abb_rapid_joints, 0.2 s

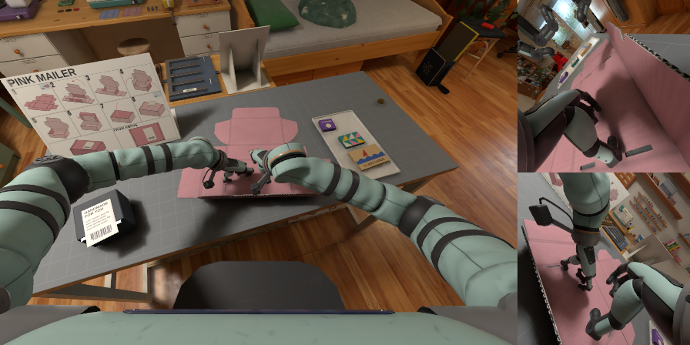R joints 40 26 -55 112 45 -91 74, 421 -1 109, 7 3 -100, 89 45 8, 32, tips 12 9 91, 13 69 91, 5 36 63. L joints 55 39 -79 82 90 -37 -13, 459 70 1, 0 0 -100, -34 94 0, 32, tips 13 -9 91, 13 -70 91, 5 -37 62. Torso joints 348. Base. Head 0 55. Camera 79 1 626, 55 0 -84, 0 -100 0
T_ROB_R: MoveAbsJ [40.2,26.3,-55.2,111.8,44.8,-91.4,74.5], vmax, fine, tool0;
T_ROB_R: g_MoveTo 31.6;
T_ROB_R: Set_thumb [12.4,8.8,90.9];
T_ROB_R: Set_index [13.0,69.5,91.2];
T_ROB_R: Set_middle [4.9,36.4,62.8];
T_ROB_L: MoveAbsJ [55.0,39.1,-78.6,82.1,89.7,-37.2,-12.9], vmax, fine, tool0;
T_ROB_L: g_MoveTo 31.9;
T_ROB_L: Set_thumb [12.8,-8.7,91.0];
T_ROB_L: Set_index [13.3,-69.6,91.4];
T_ROB_L: Set_middle [5.1,-36.8,62.2];
Set_torso [348.2];
Set_base [0.0,0.0,0.0];
Set_head [0.1,54.9];

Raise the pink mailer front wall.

T_ROB_R: MoveAbsJ [40.4,35.5,-54.0,118.0,53.7,-84.7,62.2], vmax, fine, tool0;
T_ROB_R: Set_thumb [12.3,8.6,90.4];
T_ROB_R: Set_index [13.0,70.0,91.3];
T_ROB_R: Set_middle [4.9,36.4,62.9];
T_ROB_L: MoveAbsJ [53.9,38.6,-78.6,81.5,89.2,-36.0,-13.9], vmax, fine, tool0;
T_ROB_L: g_MoveTo 34.2;
T_ROB_L: Set_thumb [16.8,-6.8,92.0];
T_ROB_L: Set_index [12.6,-70.4,93.4];
T_ROB_L: Set_middle [5.8,-36.8,62.7];
Set_base [0.0,0.1,0.0];
